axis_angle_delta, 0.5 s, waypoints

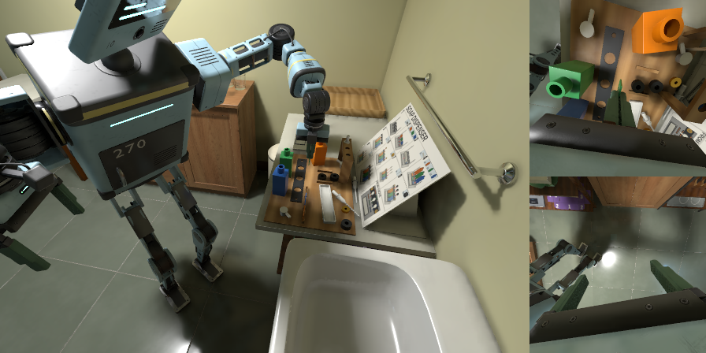R 363 -273 296, 10 12 -99, 75 -66 -1, 110. L 404 456 116, 0 2 -100, 85 53 1, 2. Base. Camera 823 -210 657, -54 54 -64, 72 70 -1

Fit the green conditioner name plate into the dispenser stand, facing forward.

right position: 0.1 0.0 0.0; rotation: -0.94 0.26 -0.23 0.1
left position: -10.1 15.1 9.1; rotation: 0.89 0.44 0.15 3.5; gripper: 0.0
base: 0.0 0.0 0.0
